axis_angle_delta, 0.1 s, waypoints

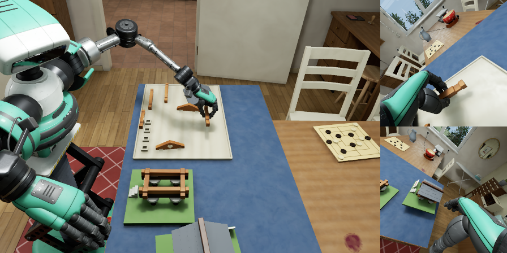R 378 -461 401, 0 0 -100, 100 0 0, 96, tips 15 -12 123, 21 106 124, 4 106 125, -13 107 122, -28 104 102. L 579 309 102, 1 0 -100, -99 -16 -1, 11, tips 15 -35 124, 23 -61 126, 6 -61 125, -10 -42 57, -22 -41 51. Base. Camera 621 -741 915, -8 76 -64, 99 13 3

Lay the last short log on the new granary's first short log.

right position: 0.0 0.0 0.0; rotation: 0.10 0.99 -0.09 0.3
left position: -2.4 -17.9 3.3; rotation: -0.09 0.84 -0.54 0.6; gripper: 0.0; thumb: 0.2 -1.7 -0.6; index: -0.1 0.8 -0.3; middle: 0.0 0.9 -0.4; ring: -0.1 -0.1 0.0; little: 0.0 0.0 0.0
base: 0.0 -0.1 0.0
